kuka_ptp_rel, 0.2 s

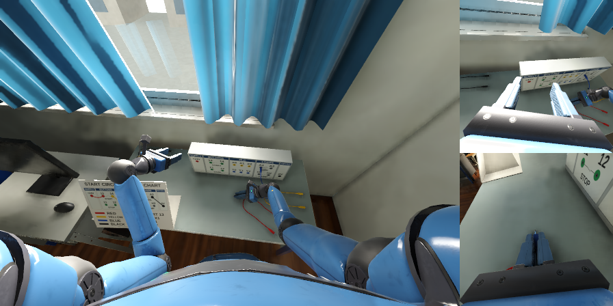R joints 6 15 43 -119 70 -116, 486 -72 18, 13 81 -57, 99 -15 0, 11. L joints 18 3 132 36 -90 149, 533 223 394, 72 -39 -57, -47 -88 0, 60. Torso joints 801. Base. Camera 104 -4 940, 61 -3 -79, -5 -100 0

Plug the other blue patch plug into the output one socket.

R: PTP_REL {A1 0.00, A2 0.04, A3 -0.07, A4 0.01, A5 -0.02, A6 -0.02}
R: GRIP(0.0)
